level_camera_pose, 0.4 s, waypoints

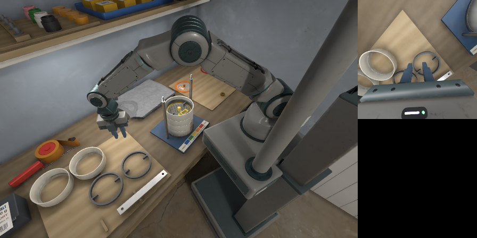R -277 575 453, 2 100 -1, 99 -2 14, 26. Base. Camera 736, -2 73 69, 100 3 0
R431644363502600499599498514026 B500500500

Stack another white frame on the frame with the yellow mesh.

R407660347501600499600499495026
